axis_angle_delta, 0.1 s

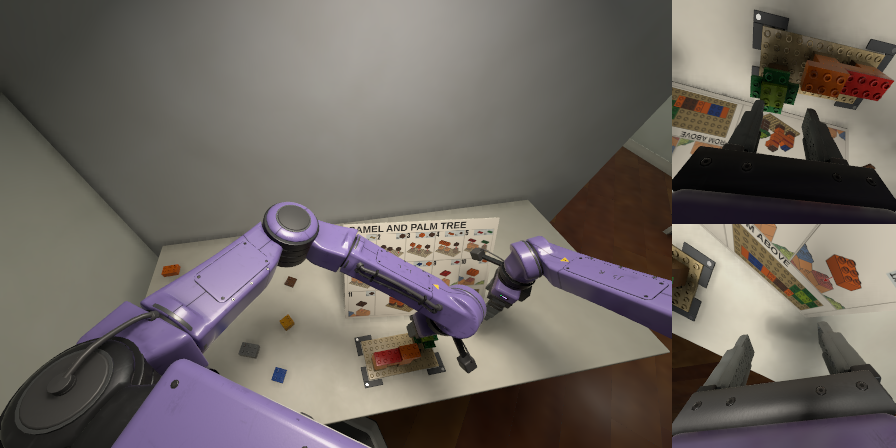R 540 -251 881, 0 0 -100, 97 -25 0, 80. L 406 -97 876, 15 9 -98, -52 85 0, 49. Base. Camera 123 26 1537, 61 23 -76, 35 -93 0

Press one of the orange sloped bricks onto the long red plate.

right position: 0.0 0.1 0.0; rotation: -0.99 -0.12 0.07 0.1
left position: -1.3 6.3 0.3; rotation: -0.03 0.08 1.00 2.8
base: 0.0 0.0 0.0
